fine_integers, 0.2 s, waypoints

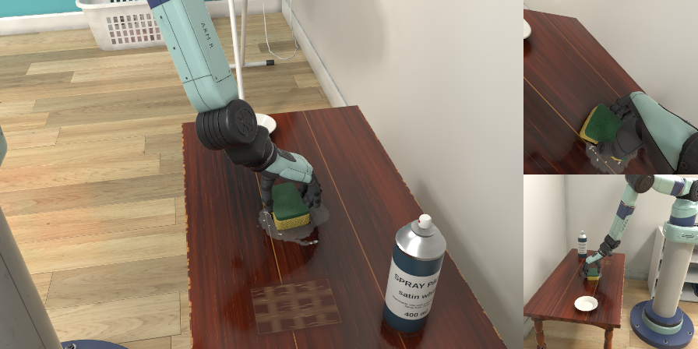R 523 158 472, 0 1 -100, 97 25 0, 49, tips 15 11 125, 21 75 126, 4 74 125, -13 71 122, -28 85 109. Camera 382 -581 1095, 10 80 -60, 99 -15 -3
52253,15795,47192,-19268,-24786,-83,4867,1525,1102,12478,2104,7542,12608,400,7396,12541,-1293,7059,12171,-2781,8534,10905

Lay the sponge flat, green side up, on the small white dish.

49346,14883,47092,-19254,-24781,-41,3346,1500,1760,12490,2104,7243,12561,407,7278,12520,-1275,6818,12126,-2775,8534,10904
